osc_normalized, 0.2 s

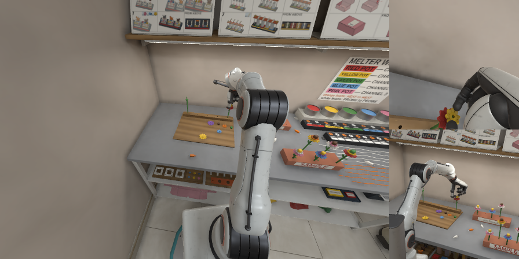R 775 -207 142, 0 0 -100, 76 -65 0, 12, tips 24 42 155, 25 87 157, 9 63 89, -15 61 79, -31 59 72. Base. Camera 23 146 689, 70 -8 -71, -12 -99 0

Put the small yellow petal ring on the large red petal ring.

[0.000, 0.000, 0.000, 0.000, 0.000, 0.000, 1.00, 0.010, -0.006, 0.001, 0.000, 0.000, 0.000, 0.000, 0.006, 0.000, 0.000, 0.000, 0.000, 0.000, 0.000, 0.000, 0.000, 0.000, 0.000]
